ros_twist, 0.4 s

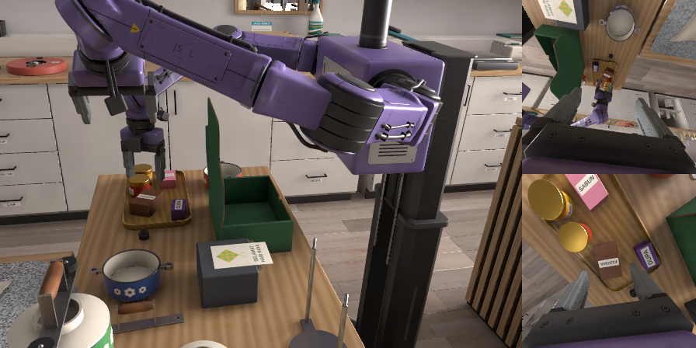R 580 -88 104, 0 0 -100, -92 39 0, 73. L 580 250 372, 0 -59 -81, 100 1 0, 94. Base. Camera 477 998 603, -16 -89 -42, -99 16 3

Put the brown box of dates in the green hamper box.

right_twist: {linear: {x: 0.002, y: 0.003, z: -0.075}, angular: {x: 0.00, y: 0.00, z: 0.00}}
right_gripper: {position: 0.073}
left_twist: {linear: {x: 0.000, y: 0.000, z: 0.000}, angular: {x: 0.00, y: 0.00, z: 0.00}}
left_gripper: {position: 0.094}
cmd_vel: {linear: {x: 0.000, y: 0.000}, angular: {z: 0.000}}
